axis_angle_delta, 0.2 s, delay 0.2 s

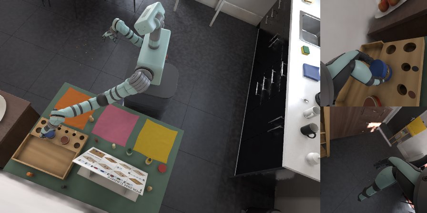R 379 -252 921, -16 0 -99, 99 0 -16, 81, tips 13 -10 103, 18 89 104, 3 90 105. L 534 570 880, -2 2 -100, -70 -71 -1, 50, tips 14 -12 104, 17 -75 107, 4 -73 106. Base. Camera 4 854 2214, -9 -44 -89, -97 -17 19

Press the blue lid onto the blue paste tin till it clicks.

right position: 0.0 0.0 0.0; rotation: 0.30 -0.95 -0.03 0.1
left position: 0.1 0.0 -0.4; rotation: 0.12 -0.99 -0.07 0.3; gripper: 3.5; thumb: 0.0 -2.5 -0.5; index: -0.1 1.0 0.0; middle: 0.1 1.6 -0.3
